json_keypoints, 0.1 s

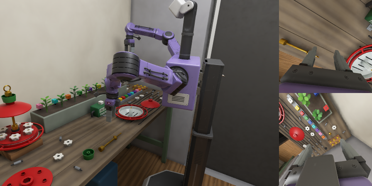R 550 -449 1172, 0 0 -100, 77 -64 0, 94. L 404 221 896, 6 0 -100, 10 -99 1, 56. Base. Camera -5 1071 1381, 26 -91 -33, -95 -30 5
{"right": {"points": [549.8, -448.8, 1292.2, 506.7, -412.1, 1172.1, 594.0, -485.4, 1172.4]}, "left": {"points": [396.8, 221.6, 1015.3, 408.3, 183.2, 895.9, 400.5, 259.3, 895.2]}, "base": [0.0, 0.0, 0.000]}

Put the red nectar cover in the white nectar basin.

{"right": {"points": [549.6, -449.5, 1292.3, 506.6, -412.8, 1172.1, 593.9, -486.1, 1172.5]}, "left": {"points": [411.0, 283.7, 1016.7, 430.9, 248.1, 897.5, 416.2, 323.2, 897.2]}}
